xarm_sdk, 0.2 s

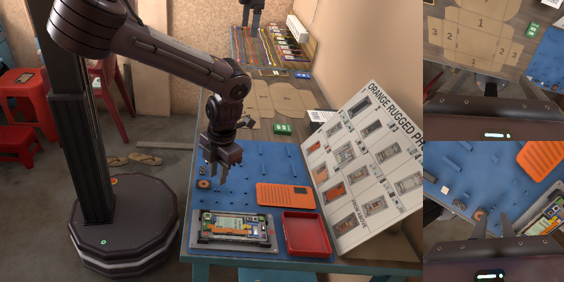R 337 -444 61, 0 0 -100, 52 -85 0, 27. L 512 17 314, 0 0 -100, 0 -100 0, 110. Base. Camera 199 -1003 607, 16 78 -60, 99 -16 6
right.set_servo_cartesian([337.5, -443.6, 61.0, 179.9, 0.0, 31.6])
right.set_gripper_position(207)
left.set_servo_cartesian([511.9, 17.0, 314.1, -179.9, 0.1, 0.0])
left.set_gripper_position(850)
base.move(0.0, 0.0, 0.0)

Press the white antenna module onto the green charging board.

right.set_servo_cartesian([335.5, -382.1, 60.3, 179.9, 0.0, 50.3])
left.set_servo_cartesian([511.8, 16.8, 314.1, -179.9, 0.1, 0.0])
base.move(0.0, 0.1, 0.0)
